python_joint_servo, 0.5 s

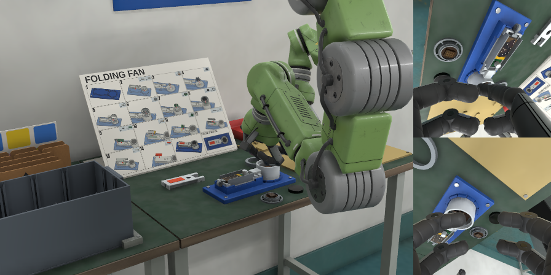R joints 9 -32 83 53 140 147 -90, 419 -175 888, -10 33 -94, -89 -45 -6, 34, tips 19 -25 130, 18 25 131, -18 24 131, -18 -24 131. L joints -29 -38 39 113 158 96 9, 388 -12 893, 43 -38 -82, 90 21 37, 0, tips 0 0 147, 18 -11 108, -18 -11 108, -18 11 108. Torso joints 719. Base. Camera -369 913 1327, 68 -67 -31, -71 -70 -3
right.servo_j([0.163, -0.562, 1.454, 0.923, 2.444, 2.565, -1.576])
right.gripper.move(0.034)
right.move_thumb(0.019, -0.025, 0.130)
right.move_index(0.018, 0.025, 0.131)
right.move_middle(-0.018, 0.024, 0.131)
right.move_ring(-0.018, -0.024, 0.131)
left.servo_j([-0.514, -0.657, 0.681, 1.977, 2.759, 1.683, 0.158])
left.gripper.move(0.000)
left.move_thumb(0.000, 0.000, 0.147)
left.move_index(0.018, -0.011, 0.108)
left.move_middle(-0.018, -0.011, 0.108)
left.move_ring(-0.018, 0.011, 0.108)
torso.move(0.719)
base.move(0.000, 0.000, 0.000)

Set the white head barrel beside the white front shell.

right.servo_j([0.162, -0.567, 1.456, 0.927, 2.444, 2.566, -1.575])
right.gripper.move(0.094)
right.move_thumb(0.018, -0.062, 0.147)
right.move_index(0.018, 0.061, 0.148)
right.move_middle(-0.018, 0.060, 0.148)
right.move_ring(-0.018, -0.060, 0.147)
left.move_thumb(0.001, 0.000, 0.147)
